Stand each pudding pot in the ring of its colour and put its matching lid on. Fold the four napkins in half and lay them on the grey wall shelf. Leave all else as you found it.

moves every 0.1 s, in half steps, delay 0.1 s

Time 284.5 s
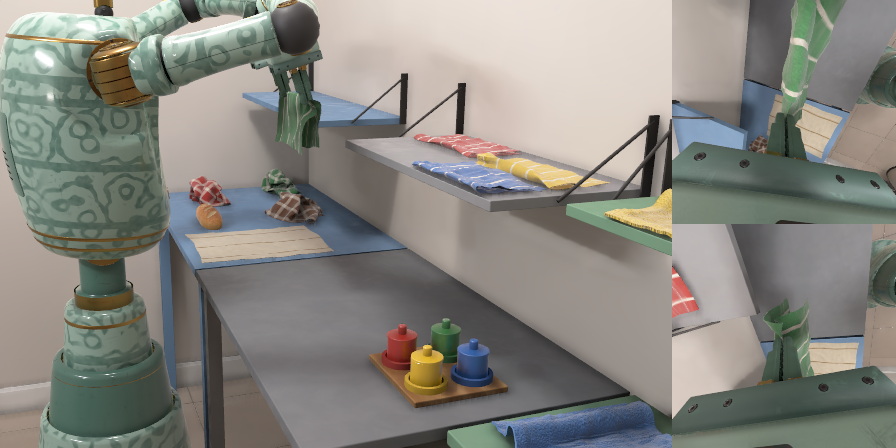C515 R486544678529595511411531468002e482503602 L470545720529595511411531467002e406491766

B500496500
B500489500
B500480500
B500471500
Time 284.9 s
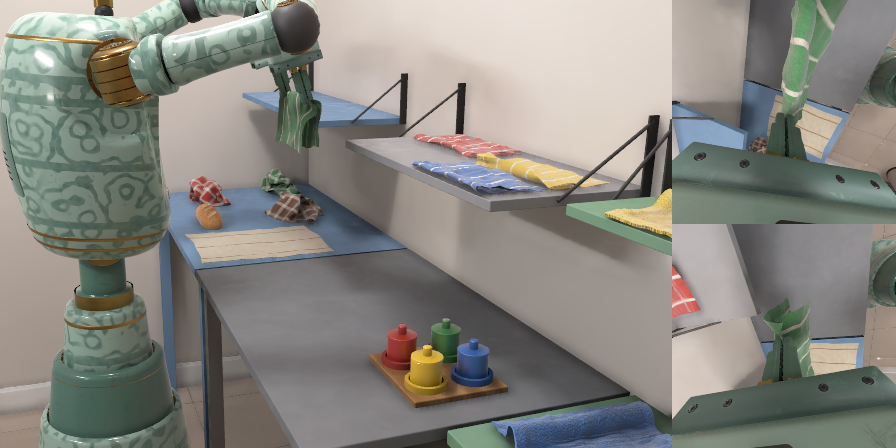C515 R487544677529595510411531467002e482503600 L471545719529595510411531467002e406491764

B500463500
B500457500
B500452500
L499498497 B500447500
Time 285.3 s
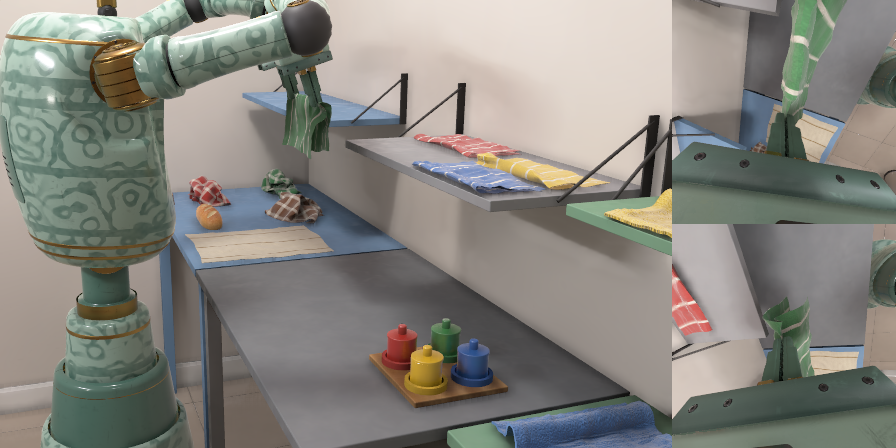C515 R493544663529595510411531468002e488503586 L477544704529595511411531467002e412491750

B500444500
B500444500
B500446500
B500449500
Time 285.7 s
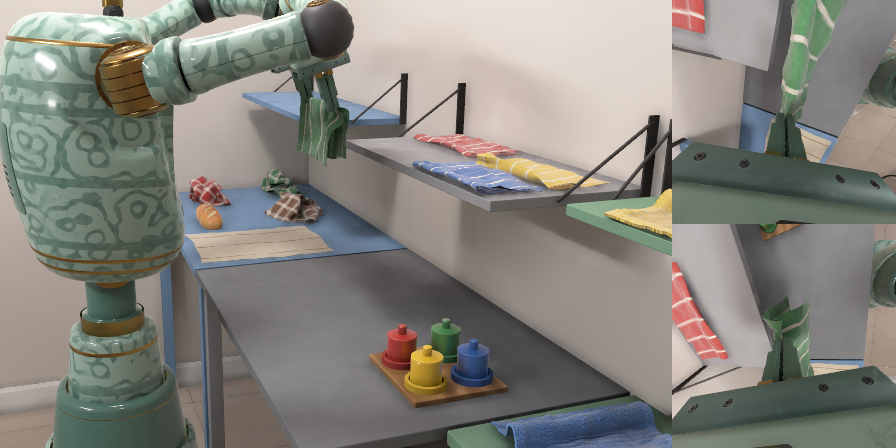C515 R502544641529595511411531468002e497503565 L486544682529595511411531467002e421491729

B500453500
B500458500
B500464500
B500472500
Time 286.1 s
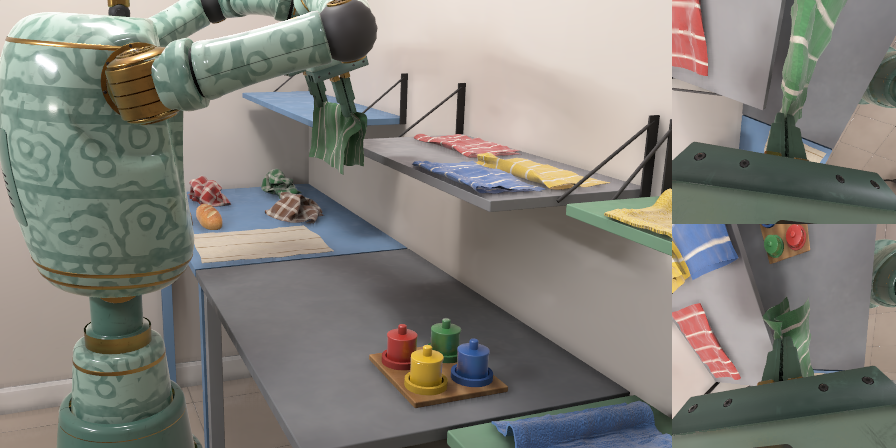C515 R510544622529595511411531468002e505503546 L494544663529595511411531467002e429491710

B500481500
B500490500
hold
hold
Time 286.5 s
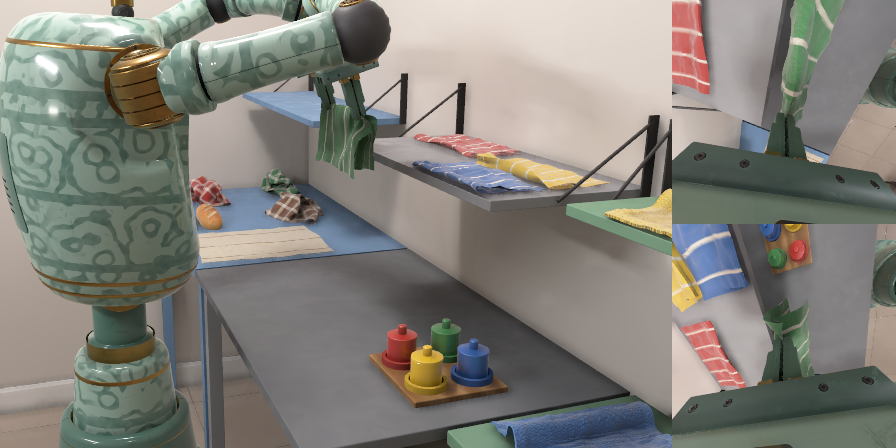C515 R514544613529595511411531468002e509503537 L497544655529595511411531467002e433491701

hold
hold
hold
hold
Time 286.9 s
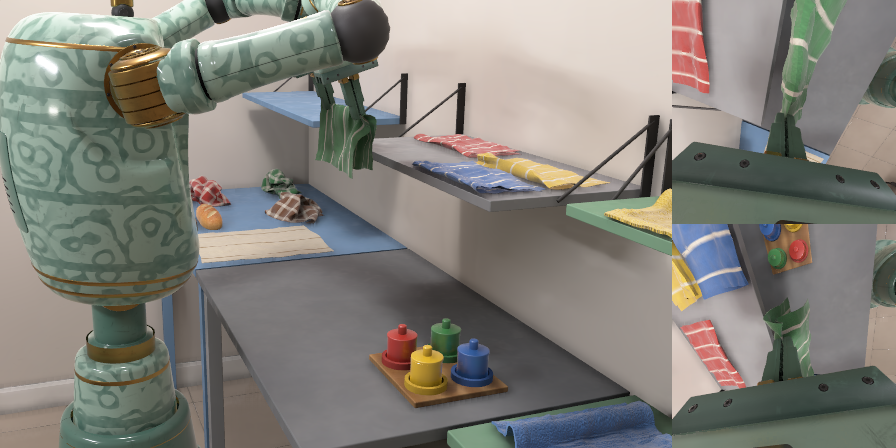C515 R513544614529595510411531468002e509503538 L497544655529595511411531467002e433491701

hold
R500494500501500498500 L499494502501500498500
R504488501501500496500 L502488501501502496500
R506480502503500492500 L506480502503502492500
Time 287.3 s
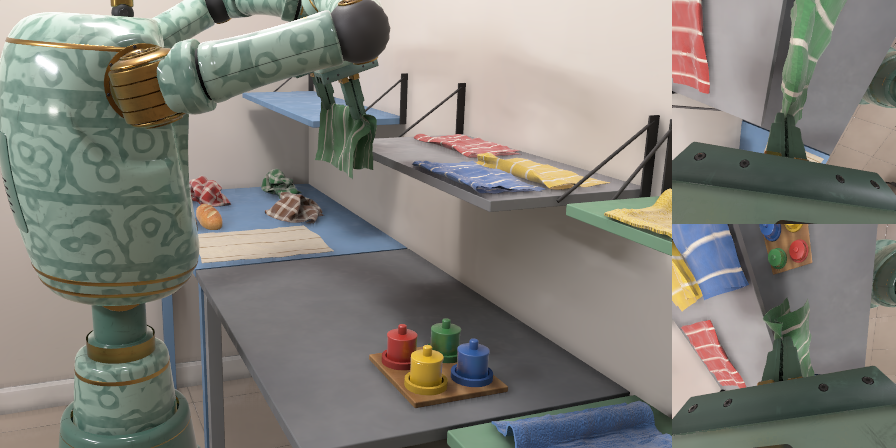C515 R514544614530595511411531468002e509503537 L497544655529595511411531467002e432490701

R509472503504500489500 L509472505505500487500
R513462505506500483500 L512460507506500483500
R517454506507500479500 L514452507507500481500
R523450508508500477500 L520450509508500477500
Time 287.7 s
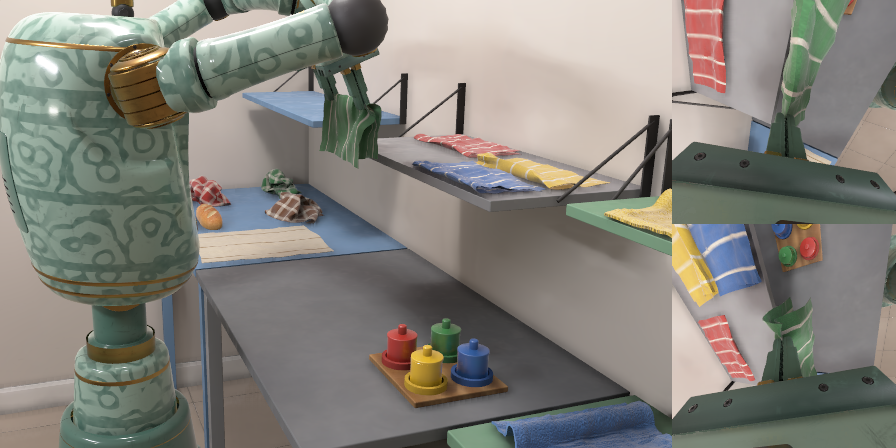C515 R516538615537592513414539469002e508499537 L499538656537592514414540469002e431488702

R528452510509500476500 L525452513509500476500
R533460514509500476500 L533458516509500476500
R539470516508500477500 L539468516508500477500
R546480519510500478500 L546480519508500477500
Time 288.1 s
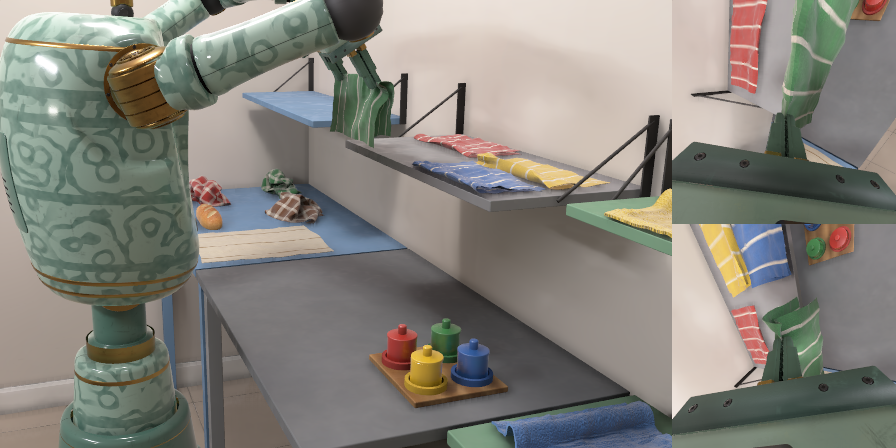C515 R522528617552583519422556472002e506494537 L505528659552583519422555472002e429486702

R554488521510500478500 L552488521508500477500
R558496523507500479500 L558494523507500479500
R559500525507500479500 L560500524507500479500
R558500527509500480500 L559502525506500479500
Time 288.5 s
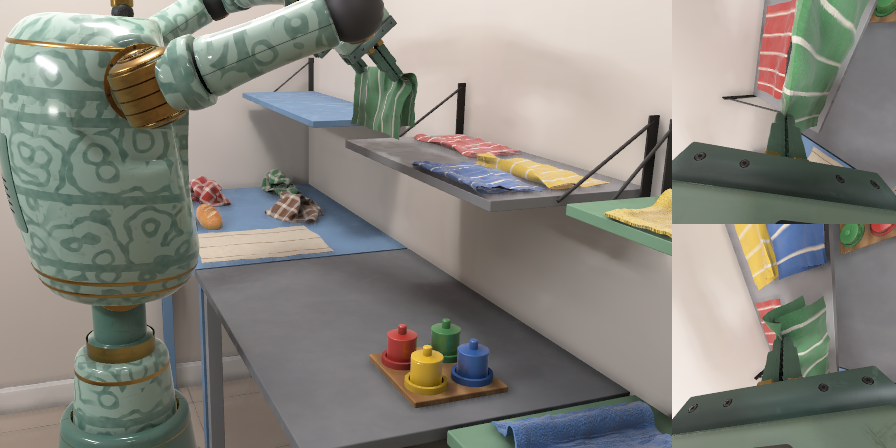C515 R533525621564573523431568475002e506496538 L516525664564573524431568475002e431490702

R557502525509500480500 L557500525507500479500
R559502525507500479500 L560500524507500479500
R559502525507500479500e503512510 L558502521507500479500
R553500523507500481500e500504511 L554502521507500481500
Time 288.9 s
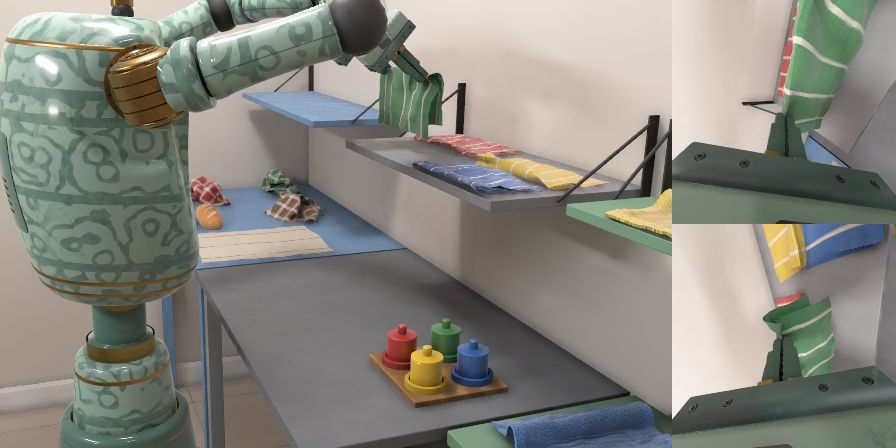C515 R546526627574561527442579479002e508501540 L529526669574562527442579479002e435496702

R548500521506500483500e502508513 L548500521507500481500
R538500518507500488500e502510511 L539498516504500484500
R531502513506500489500e504516508 L532500511502500488500
R521500507503500491500e502510505 L521498507503500492500
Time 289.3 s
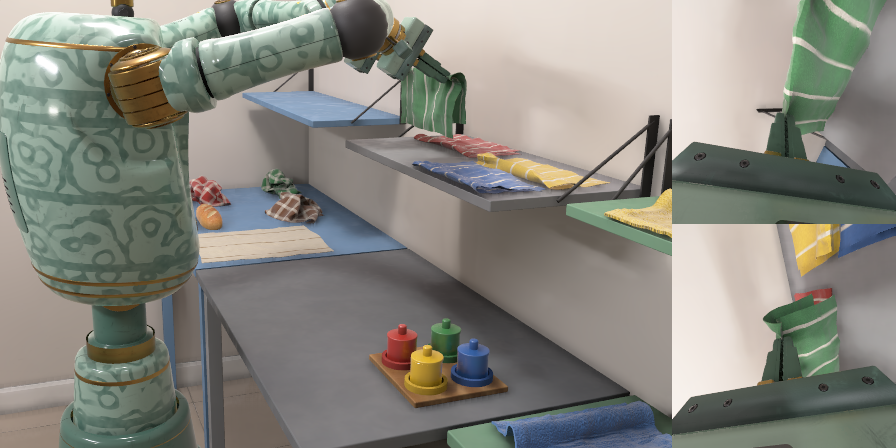C515 R557526631581551529452586483002e508502543 L539526674581551530452586482002e439501701

R513500505 L511500504502500494500
L503498503501500496500
hold
L500498500
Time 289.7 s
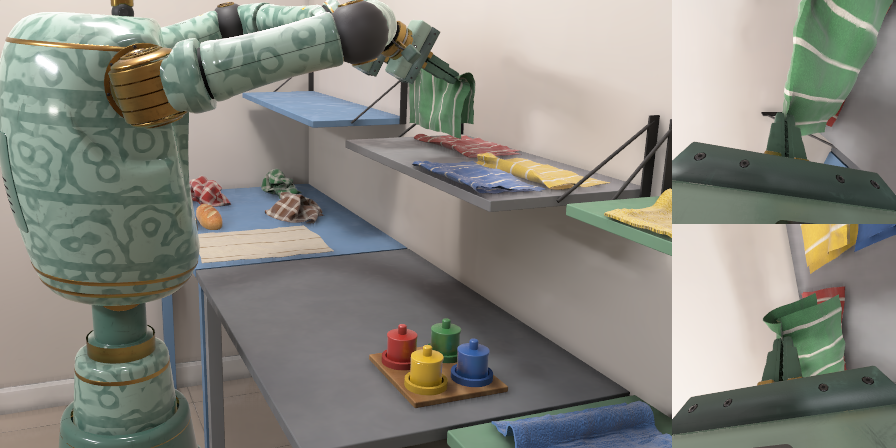C515 R560526633583547530456588484002e509504544 L543526675583547531456588484002e440503701

hold
hold
hold
hold
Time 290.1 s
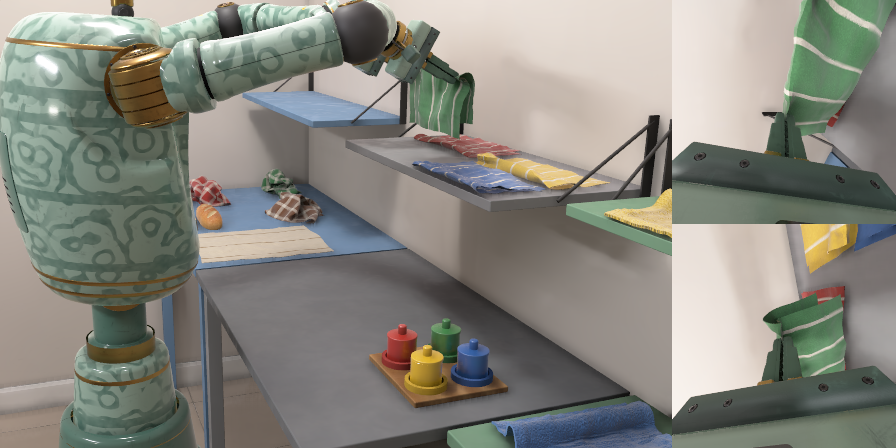C515 R560526633583547530456588484002e508504544 L543526675583547531456588484002e440503701

hold
hold
hold
hold
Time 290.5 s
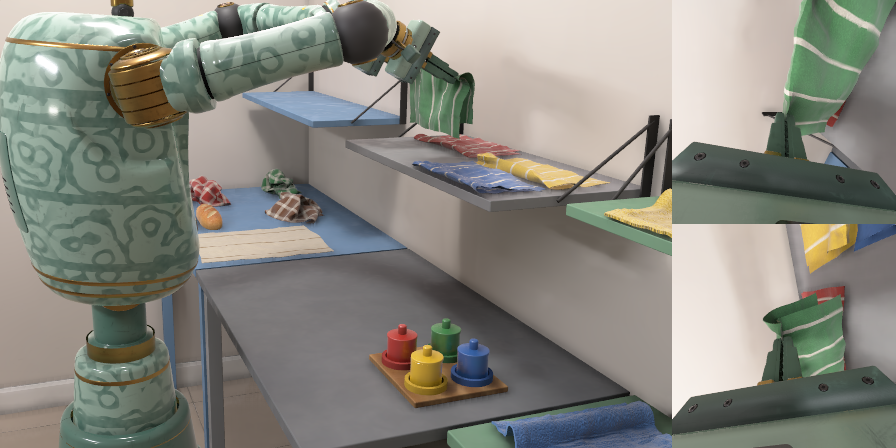C515 R560526633583547530456588484002e508504544 L543526675583547531456588484002e440503701

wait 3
R498502499503500499500 L498502499
R498504499 L496506499
R497510497 L497512497
R497514497 L497516497
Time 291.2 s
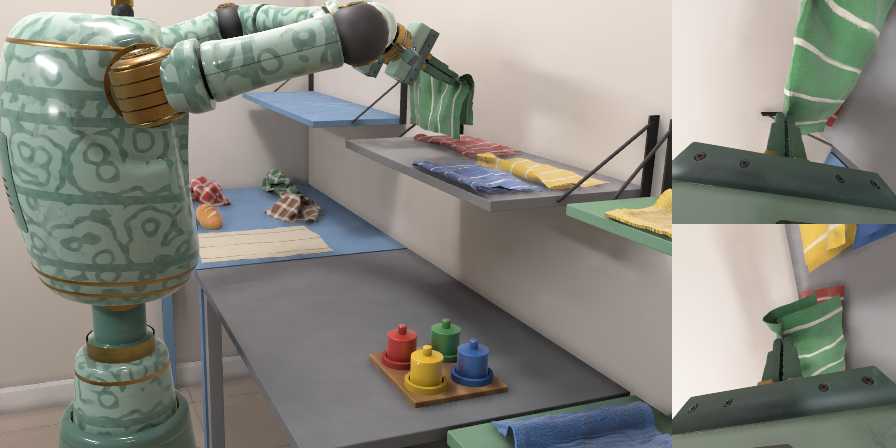C515 R560527633583547530456588485002e509504544 L543527675583547530456588484002e440503701

R495520496 L495520496
R495522496 L495522496
R493524495 L493522495
R491522495e501502492 L491522495
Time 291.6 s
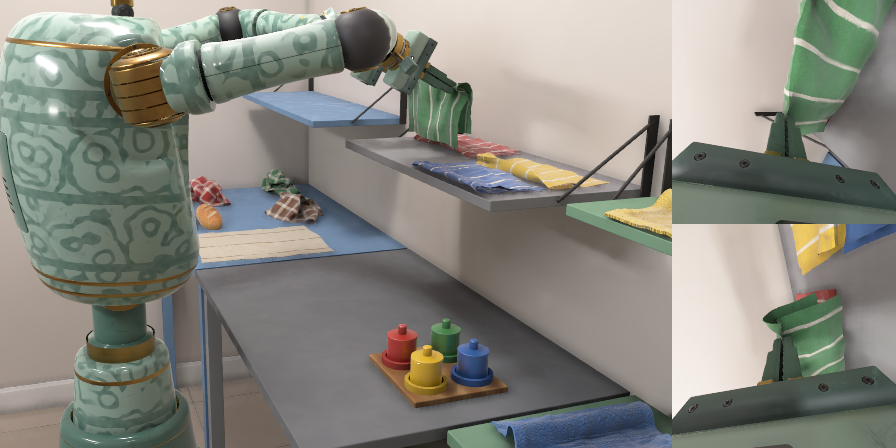C515 R559532632583547531456588485002e509506543 L542532674583547530456588484002e440505701

R489520494e499494491 L489520494
R488516493e498490493 L488518493
R483516494499500502500e499494497 L483516494
R479516493e499494497 L479514493499500502500
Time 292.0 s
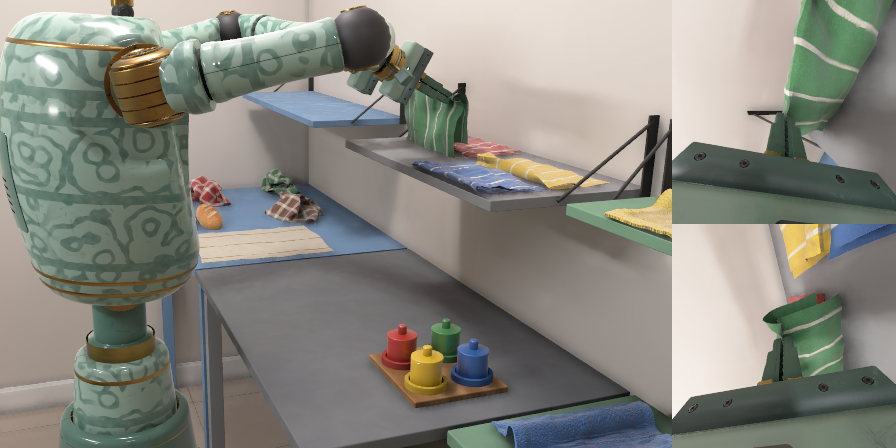C515 R557536631583547531456588485002e509506542 L540536673583547531456588484002e440507702

R476518491497500503500e498492493 L477518492499500504500
R474514491e498492493 L476516491499500504500
R474518491499500504500e499496496 L472518490499500504500
R474518491498500506500 L472518490499500504500
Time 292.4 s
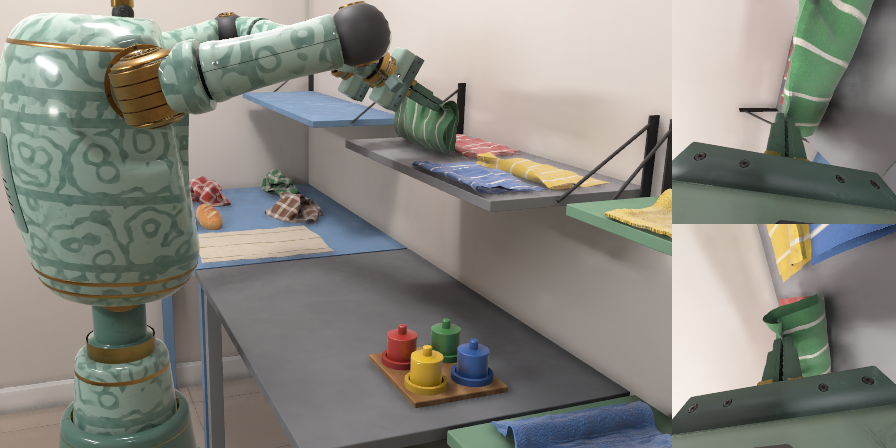C515 R552540629582549530454587483002e509504541 L535540671582549530454587483002e439508704

R474520489498500506500 L474520491498500506500
R474524489498500506500 L476524491497500508500
R476524491497500508500 L476522491497500508500
R477524492497500508500 L477524492497500508500
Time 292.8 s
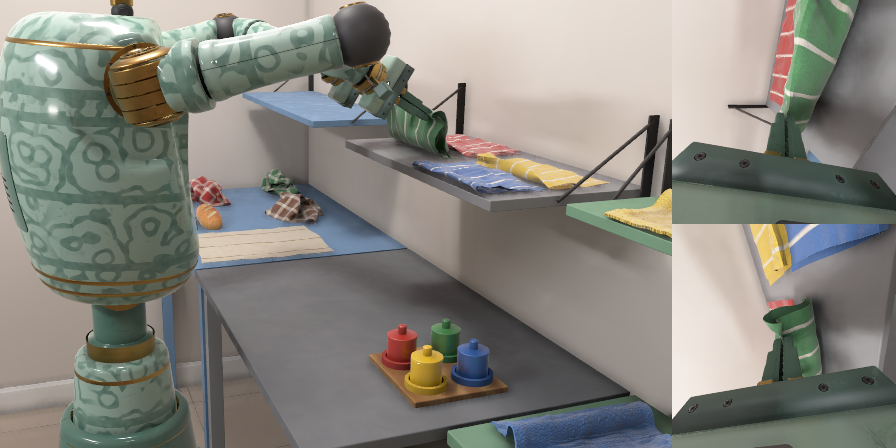C515 R547545627580553530451585482002e509505540 L529545669580553529450585482002e437508705

R477524492497500508500 L477524492497500508500
R477524492497500508500 L477524492497500508500
R477524492497500508500 L477526492497500508500
R479526493495500507500 L479526493497500508500
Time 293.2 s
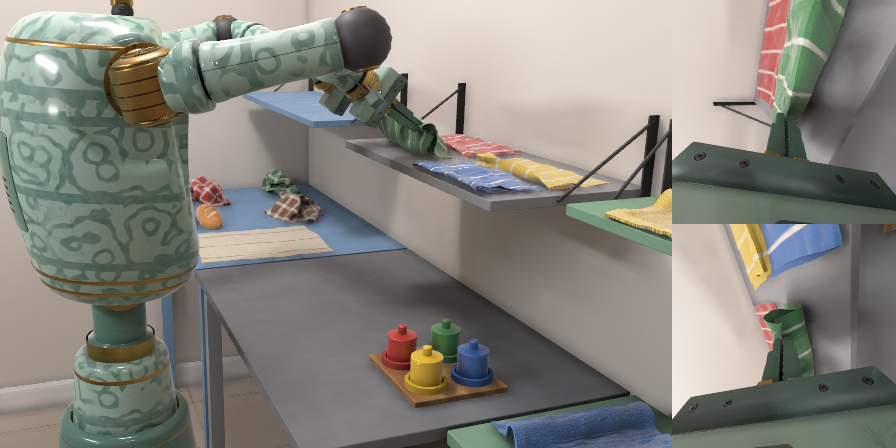C515 R542550625577558529446582481002e509506539 L525550667577558528446582480002e437510706

R479526493495500509500 L481526493497500509500e498496499
R481526493497500509500 L481526493497500509500e501498498
R483524494497500508500 L483524494497500508500
R485522495498500506500 L485524495497500508500
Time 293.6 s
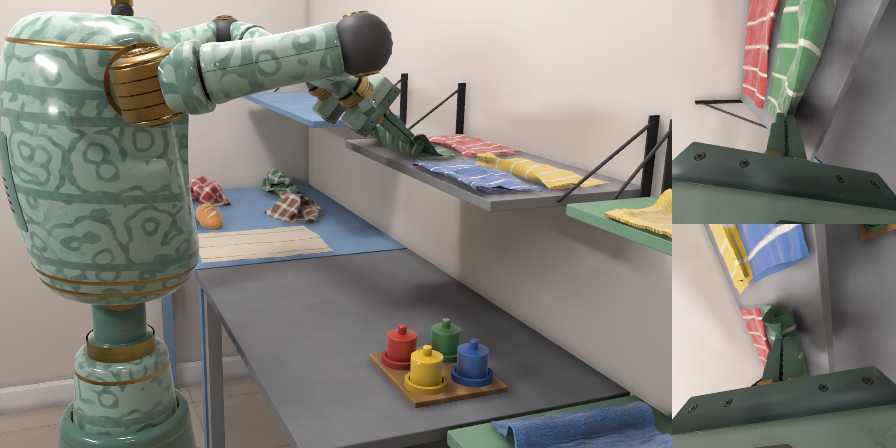C515 R538556624573563527441578479002e510508539 L521556666573563526441577478002e436510706

R489518496498500506500 L489518496498500506500
R491516497498500506500 L489516496499500504500
R492512497 L492512497499500504500
R494508498499500502500 L496508499
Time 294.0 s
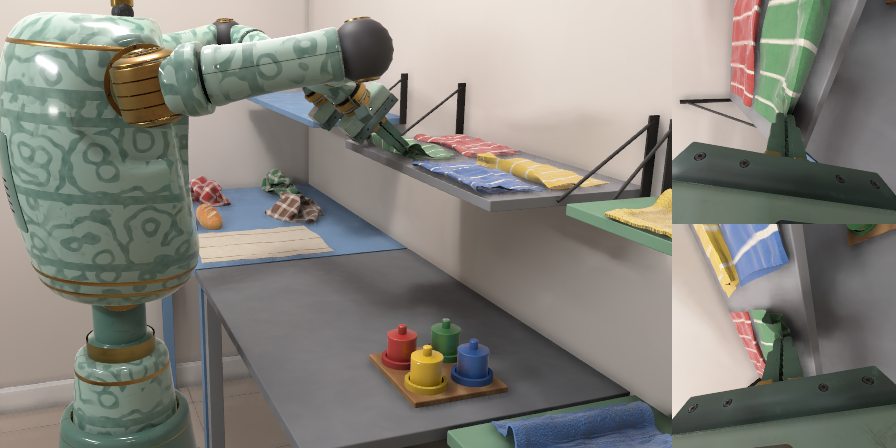C515 R536560623570566526438575477002e510510539 L518560665570566526438575477002e437511707

hold
L498500499
hold
hold
R496498499 L498498499
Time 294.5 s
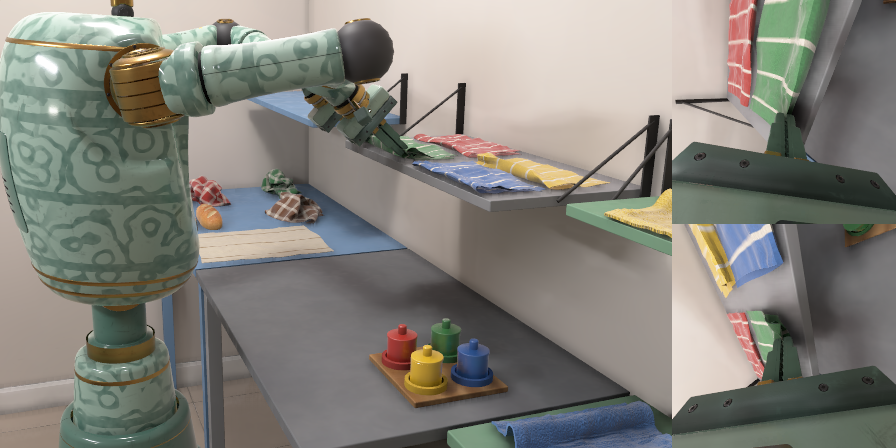C515 R535561623570567526437575477002e510510539 L518561665570567525437574477002e437512707

R494498498500498500500 L496500499502500501500
R493500495 L494500498
R491500495 L493500495
R488500493e497492501 L491500497
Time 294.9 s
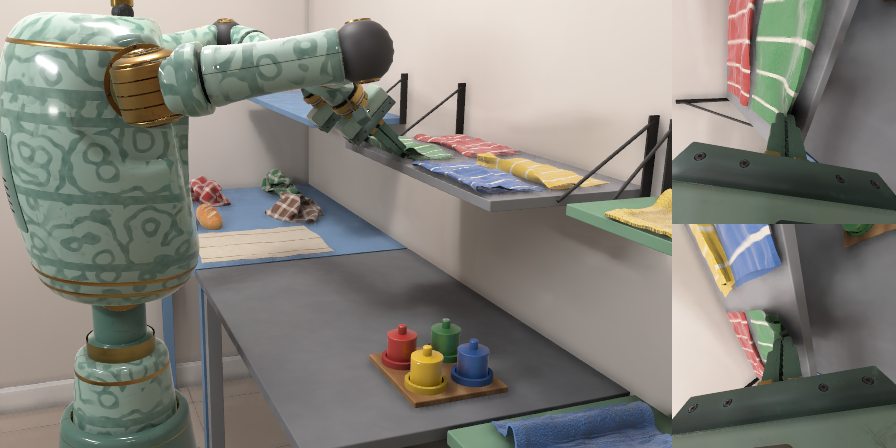C515 R534561622570567526438575477002e510510539 L517561665570567526437574477002e437511706

R486500493e498492499 L489500496
R486500493e499494497 L489500496
R489502494 L491500497
R493500495 L494500498
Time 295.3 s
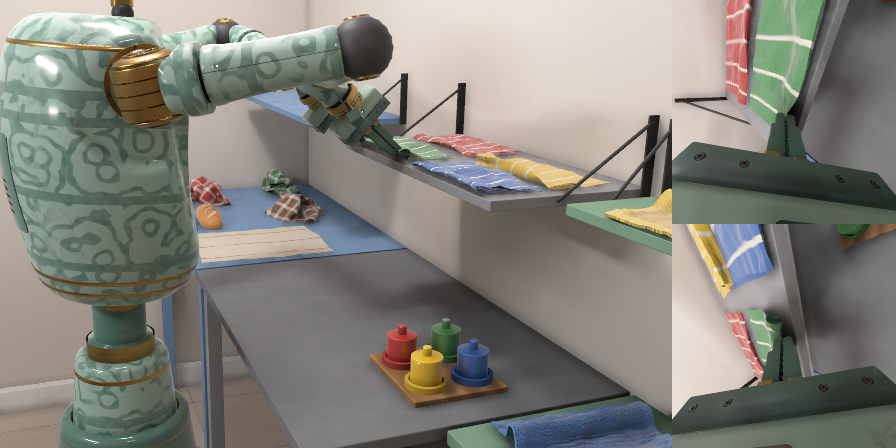C515 R532561621570567526438575477002e510509538 L515561664570567526437574477002e436511707

R494500498 L496500499
hold
hold
hold
R499498497499502502500 L498498499
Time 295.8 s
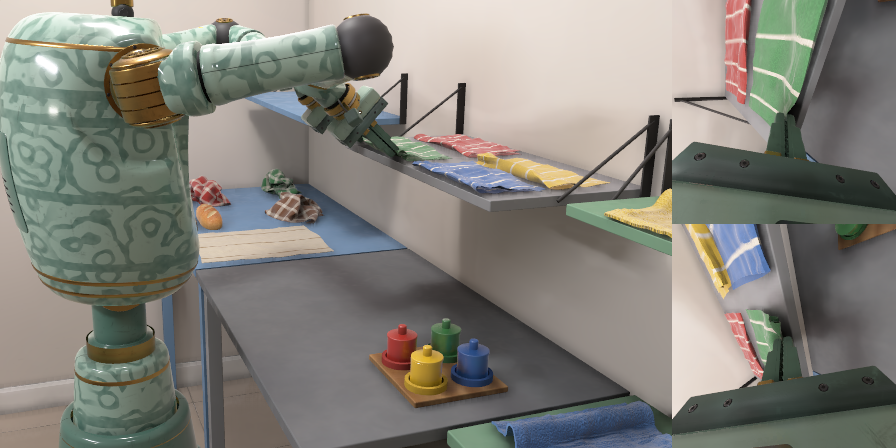C515 R531561621570567526438575477002e510509538 L515561664570567526437574477002e436511707

R498498499499502502510 L498498499498500499510
R498498499500500500507 L498498499498500499507
R496498499500500500504 L496498499500500500512
hold
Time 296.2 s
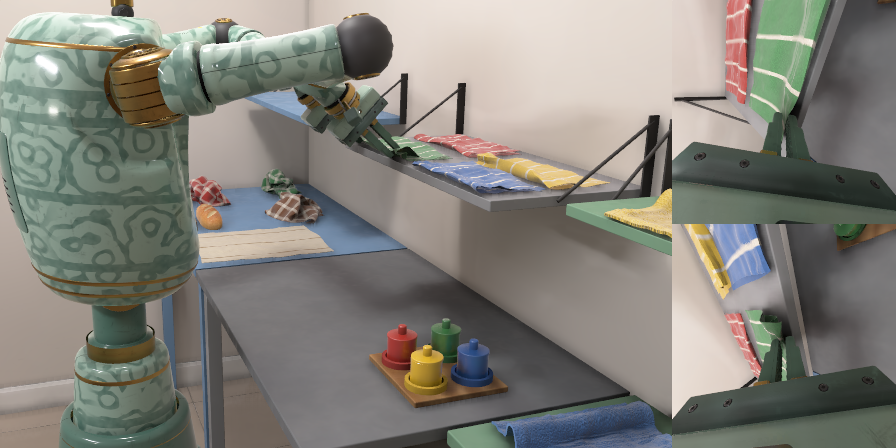C515 R531561621570567526437574477009e510509538 L514561664570567525437574477012e436511707

R496496499500500500506 L497496497500500500506
R494496498 L494496498
R492494497500500500503 L492494497500500500503
R489492496 L489492496
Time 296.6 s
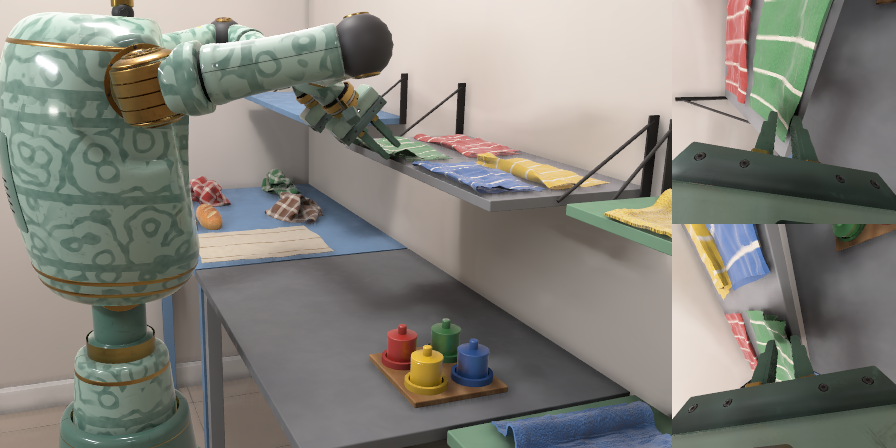C515 R530561620569567526437574477023e510508538 L514561663570567525437574477023e436511707

R483490494 L485490495
R480490491 L479488493
R477488492 L477488492500500500503
R477486492 L476488491
